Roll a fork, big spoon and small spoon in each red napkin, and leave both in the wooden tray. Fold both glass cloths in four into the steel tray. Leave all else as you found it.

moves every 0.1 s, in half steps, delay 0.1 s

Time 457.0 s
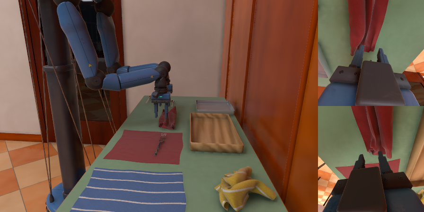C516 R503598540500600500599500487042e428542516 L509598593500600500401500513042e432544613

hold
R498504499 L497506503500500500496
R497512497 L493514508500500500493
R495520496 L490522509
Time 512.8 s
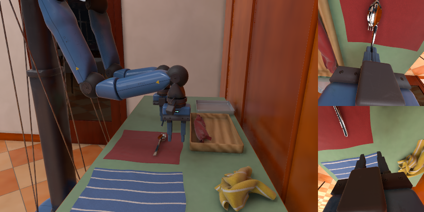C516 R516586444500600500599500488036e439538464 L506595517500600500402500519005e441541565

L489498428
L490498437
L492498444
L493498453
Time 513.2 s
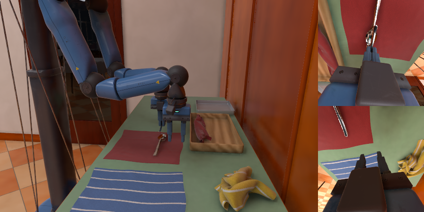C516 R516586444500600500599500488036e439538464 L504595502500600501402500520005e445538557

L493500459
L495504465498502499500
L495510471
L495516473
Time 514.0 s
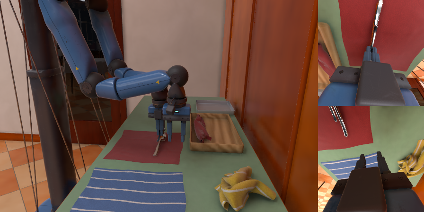C516 R516586444500600500599500488036e439538464 L502600488500600500402500521005e448534548

L499520497
L500516500
L499510502500500500521
L500506500
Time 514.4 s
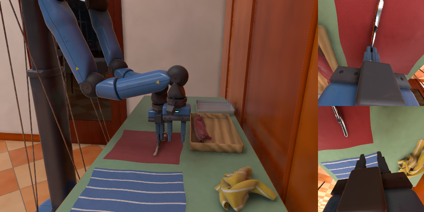C516 R516586444500600500599500488036e439538464 L502605488500600500402500521005e449534547

L500502500
hold
hold
hold
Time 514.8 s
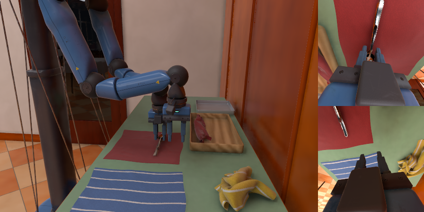C516 R516586444500600500599500488036e439538464 L502605488500600500402500521026e449534547

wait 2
R499502502 L499486502
R498506506 L501472503
R497508508 L501464503
R495510507 L499462504
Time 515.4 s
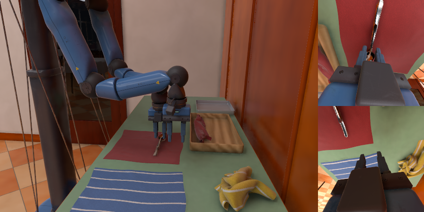C516 R516587445500600500599500488036e439538464 L502601488500600500402500521026e448534548

R495512509 L500466506
R497512509 L501476509
R499512510 L507488515
R496514511500502500500 L516498520500498500504
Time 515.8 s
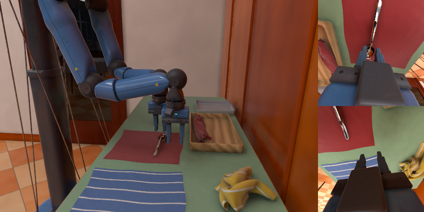C516 R515590447500600500599500488036e438539465 L502595490500600500402500521026e448535549

R495514513 L525502530500496500500
R496514511 L535502540500496500500
R497514509 L540502548500494500500
R497512509 L544504549500494500500
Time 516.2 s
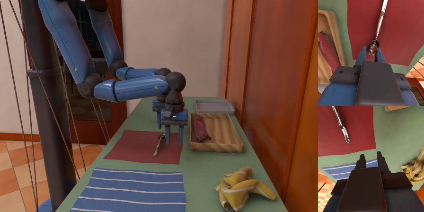C516 R514593449500600500599500487036e437539466 L507595496500600500402500519030e449535551

R497510509 L542504549500494500500
R497510508500500500503 L540502544500496500508
R498508506 L534502537500496500500
R498506506 L524502528
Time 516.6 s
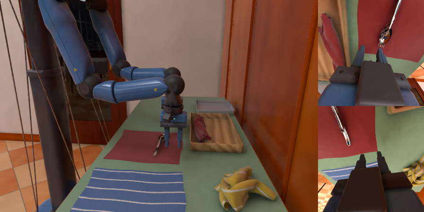C516 R514596451500600500599500487036e435540467 L518596508500600499401500514038e454535555

L512500513
L503498503
hold
hold
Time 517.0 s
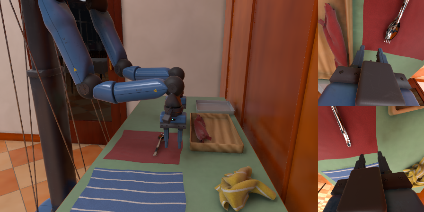C516 R514596452500600500599500487039e435540467 L520596510500600499401500513038e454535556

L500500500
hold
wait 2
R501508498 L501508503
R501516498 L502516505
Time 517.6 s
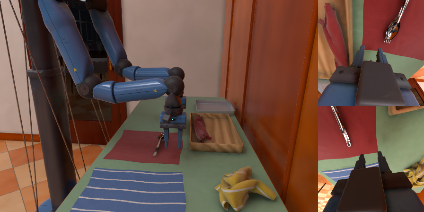C516 R514597451500600500599500487039e435540467 L520596510500600499401500513038e454535556

R501522498 L506522506
R501528496 L508526507
R501530496 L506530506
R501530498 L504532506
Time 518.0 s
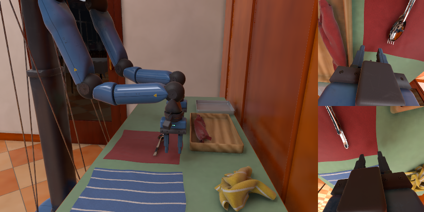C516 R514602451500600500599500487039e436540466 L522602512500600500401500513038e455534556

R501528498 L504528506
R501524498 L502526505
R501522498 L501522503
R500520500 L500520500
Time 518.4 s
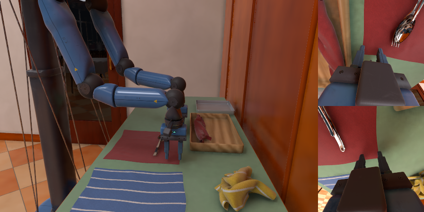C516 R514609450500600500599500487039e437539466 L522609513500600500401500513038e457534556

R500516500 L500516500
R500512500 L500512500
L500506500
R497504501500500500497 L500502500
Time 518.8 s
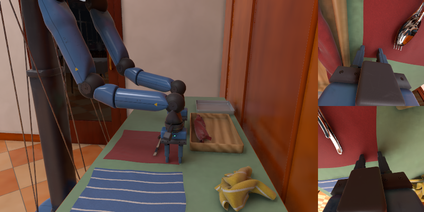C516 R514611450500600500599500487039e437539466 L522611513500600500401500513038e457533555

hold
hold
R499502502500500500509
hold
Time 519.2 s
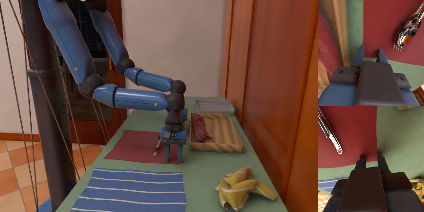C516 R514611450500600500599500487036e437539466 L522611513500600500401500513038e457533555

hold
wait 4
R500504500500500500490 L500502500500500500490
R500504500500500500490 L500502500500500500490
R500502500502500501490 L500502500500500500490
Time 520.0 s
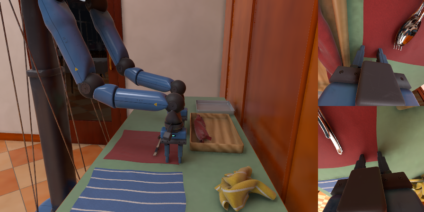C516 R514611450500600500599500487038e437539466 L522611513500600500401500513038e457533555

hold
R500504500500502500490
R498502499500500500490 L500502500500500500490
R498502499500500500500
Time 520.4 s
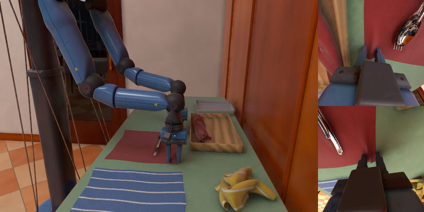C516 R514611450500600500599500487028e437539466 L523611513500600500401500513029e457533555

hold
hold
hold
hold
hold
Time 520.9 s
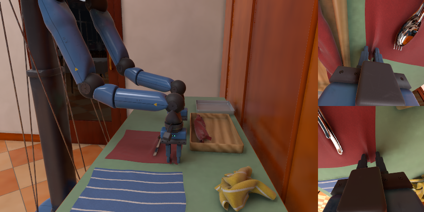C516 R514611450500600500599500487028e437539466 L523611513500600500401500513019e457533555

hold
hold
R500504500500500500491 L500502500500500500491
R500504500500500500491 L500502500500500500491
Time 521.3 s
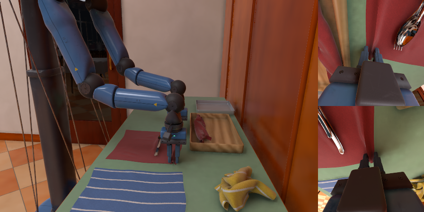C516 R514611450500600500599500487012e437539466 L523611513500600500401500513019e457533555

R500502500500500500495 L500502500500500500491
hold
L500502500502500501495
L499502502500500500495
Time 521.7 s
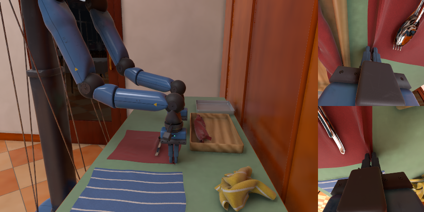C516 R514611450500600500599500487006e437539466 L523611513500600500401500513010e458533555

L499502502500500500500
hold
hold
hold
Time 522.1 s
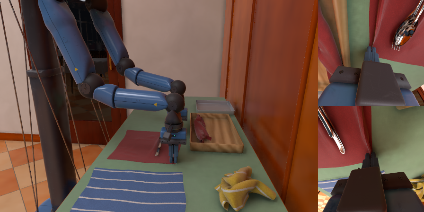C516 R514611450500600500599500487006e437539466 L523611513500600500401500513002e457533555

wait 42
R496494501499500497500 L496494501501500498500
R491486501499500496500 L493486502500500494500
R487474502499500491500 L491474501499500491500
R484468503500500489500 L487470502499500491500
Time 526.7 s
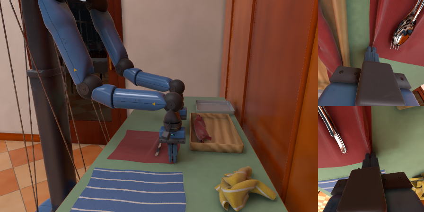C516 R513610450502600500599498487006e434540467 L522610513502600500401502513002e455535556

R482468502498500489500 L484468503498500489500
R482468502498500489500 L484470503498500487500
R482474502498500487500 L484474503498500487500
R480480502498500487500 L485480501498500487500
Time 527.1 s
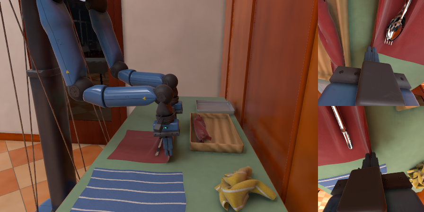C516 R509602451512599498598487487006e422543469 L518602514512599498402513513002e445539561

R478484503499500485500 L480486502499500485500
R475488504497500484500 L478488503498500482500
R473490503498500482500 L475488504498500482500
R473492503498500480500 L475490504498500482500
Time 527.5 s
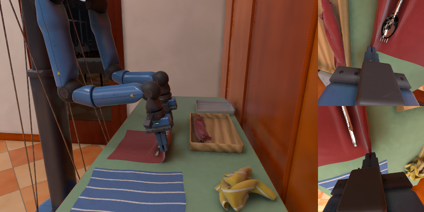C516 R504599452524597497596476487006e410545471 L514599514524597497404525513002e436543567

R473494503498500482500 L475494504498500482500
R473496505498500482500 L478498503498500482500
R473502503498500482500 L478502503498500482500
R476508502497500484500 L478506503497500484500
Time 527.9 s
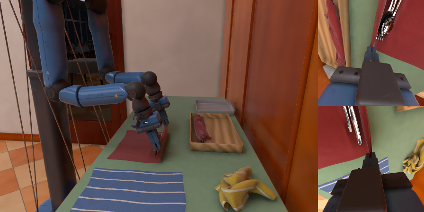C516 R498598453538592495592462488004e397544475 L509598515538593495408538512002e427544573

R476512502497500484500 L480510503497500484500
R476516502497500484500 L482514502497500484500
R478518503498500487500 L482516502498500487500
R480520503498500487500 L482518502498500487500
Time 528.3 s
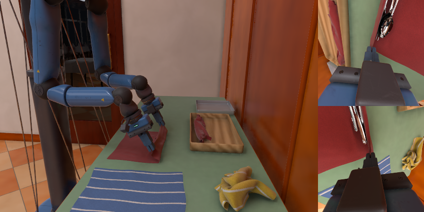C516 R493600453547588494587452488002e388543477 L505600515547588493413548511002e422545577

R482520502498500489500 L484518503498500489500
R482518502499500491500 L484516503499500491500
R485516501499500491500 L487514502501500492500
R487514502498500493500 L489514502500500494500
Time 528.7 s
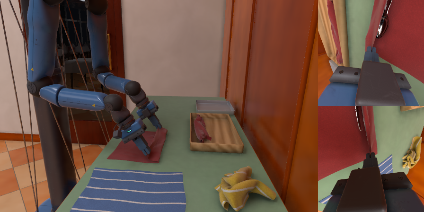C516 R489605454555583493582444489002e380541480 L500604516556583493418556511002e418545582

R489512500499500496500 L491512501499500496500
R491510501 L493510502499500497500
R496506501499500497500 L497506501
hold
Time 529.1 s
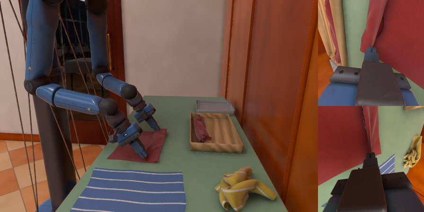C516 R487607454558581492580441489002e378540481 L499607516558581492420559510002e417545583

R500498500500500500500
R500498500
hold
hold
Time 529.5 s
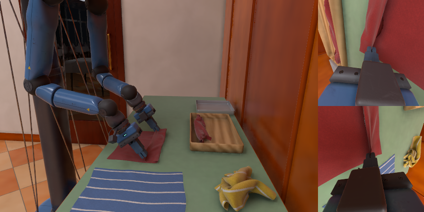C516 R487607454558581492580441489002e378540481 L499607516558581492420558510002e417545583

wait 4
R500500500500500500507 L500500500500500500507
hold
R500498500
hold
hold
hold
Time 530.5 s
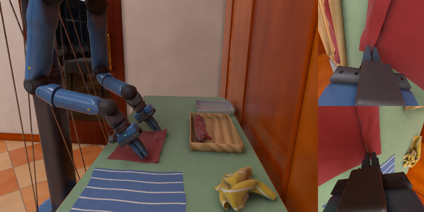C516 R487607454558581492580441489008e378540481 L499607516558581492420558510008e417545583

R500500500500500500510 L498498499501500498510
R500498500
R500496500 L499496502
R496490501499500502500 L497488503499500502500
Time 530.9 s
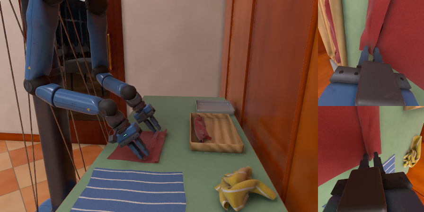C516 R487607454558581492580441489018e378540481 L499607516559581492420559511018e417545583

R492482499501500504500 L493482502501500504500
R485474499502500507500 L487474502502500507500
R481468500501500509500 L482470504501500509500
R478470501500500511500 L479472505500500511500
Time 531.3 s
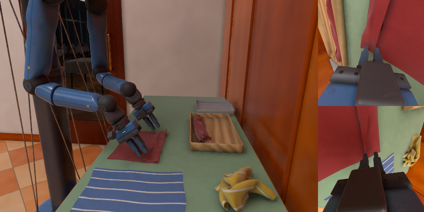C516 R484602454555583493582444489018e376539482 L496602517555583493418556511018e416544585

R477476500502500513503 L476476507502500513503
R473482503503500516500 L471482505503500516500
R468488506502500518507 L463488502502500520507
R461492510503500522500 L453492502502500524500
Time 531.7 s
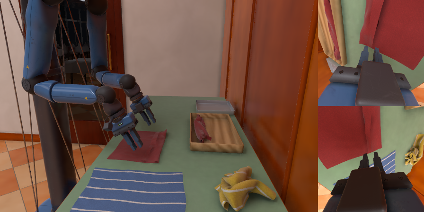C516 R478597455546589494588454489018e375539482 L490597518546589494412546512025e416544585

R456492512503500529505 L446494502505500527503
R452494515504500531500 L442494501505500529500
R452494515504500531504 L441494500504500531504
R452496515505500529500 L442494501505500529500
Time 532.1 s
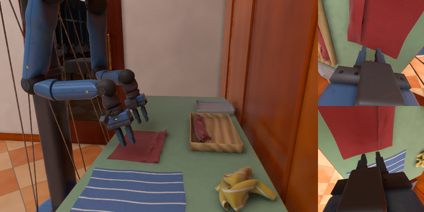C516 R468596457526596496596474488033e376539480 L478596518526596496404527513032e416544585

R457496515505500527503 L449496501503500527504
R466496512503500522500 L460496501503500522500
R474496508502500518500 L470496500502500518500
L484498498
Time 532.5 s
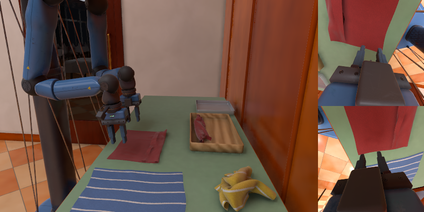C516 R460595460510600498599490487036e377540479 L468595518510600499401510513036e417545584

R497500501
hold
hold
R497508501499500502500 L499510504501500503500
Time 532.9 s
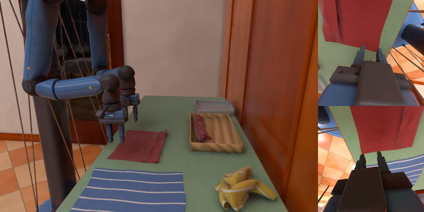C516 R458595460505600499599495487036e378540479 L466595518506600499401506513036e417545584

R494520500 L495520507
R494528500501500503500 L495526509501500504500
R491530501501500504500 L493530513501500504500
R491532501501500504500 L496532511501500504500
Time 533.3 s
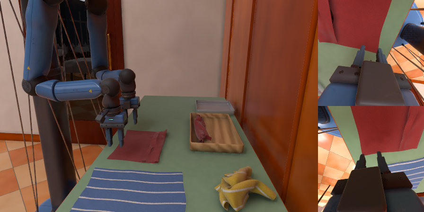C516 R457601461503600499599497487036e378540479 L465600520503600500401503513036e416545585

R491534501501500504500 L496534511501500504500
R494532500 L497532509
R496528499499500502500 L498528506499500502500
R498524499 L497526503
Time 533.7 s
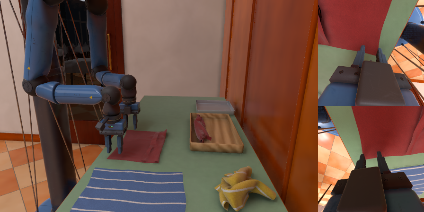C516 R456607461500600500599500487036e378540479 L465607522500600500401500513036e416544585

R500520500 L499522502
R500516500 L500516500
R500512500 L500512500
L498508499
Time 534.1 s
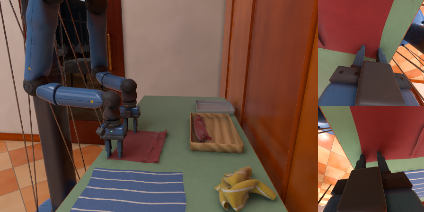C516 R455611461500600499599500487036e379540479 L465611522500600500401500513036e416544585

R500504500
hold
L500504500
hold
R500504500502500501490 L500504500500500500490
R500504500502500501490 L500504500500500500490
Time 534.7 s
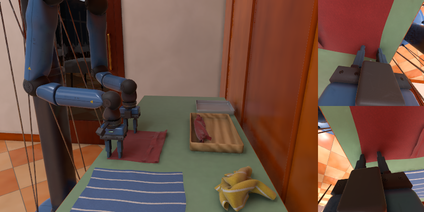C516 R455611461500600500599500487036e379540479 L465611522500600500401500513036e416544585

R500504500500500500490 L500504500500500500490
hold
R499504502500500500490 L500504500500500500490
L500504500500500500490
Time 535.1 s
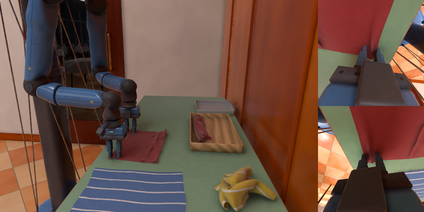C516 R456611461500600500599500487019e379540479 L464611522500600500401500513026e416544585

hold
hold
hold
hold
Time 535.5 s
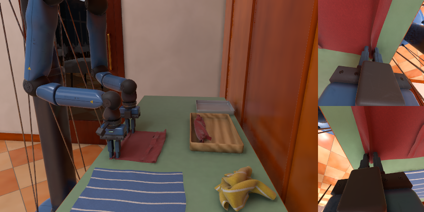C516 R456611461500600500599500487017e379540479 L464611522500600500401500513017e416544585

R500504500500500500492 L500504500500500500492
R500504500500500500492 L500504500500500500492
R500504500500500500492 L499504502500500500495
hold
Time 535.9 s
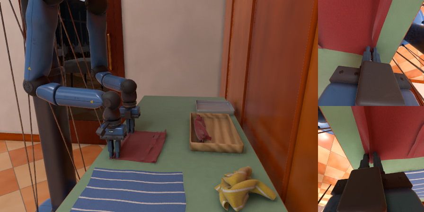C516 R456611461500600500599500487008e379540479 L465611522500600500401500513002e416544585

R500504500500500500495
hold
hold
hold
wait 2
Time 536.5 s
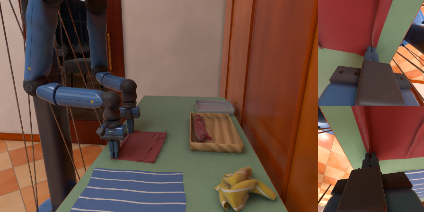C516 R456611461500600500599500487006e379540479 L465611522500600500401500513002e416544585

hold
hold
hold
hold
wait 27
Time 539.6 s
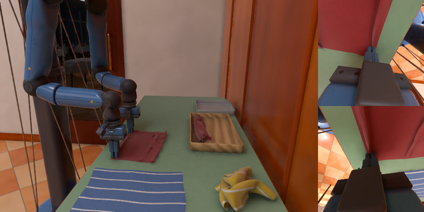C516 R456611461500600500599500487006e379540479 L465611522500600500401500513002e416544585

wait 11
R504492499501500498500 L504492501501500498500
R509480499499500496500 L508478501501500496500
R511468498500500494500 L513466498500500494500
R516460497500500494500 L515460499498500493500
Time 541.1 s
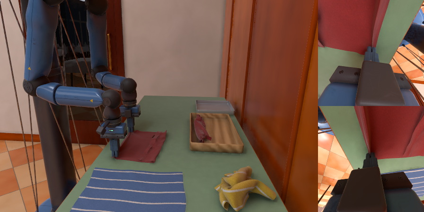C516 R457609461502600500599498487002e378540479 L465609522501600500401501513002e416545585

R518456498498500493500 L515456499498500493500
R520456497498500493500 L518454498500500494500
R525458496499500496500 L522458497500500494500
R527460497 L525462496
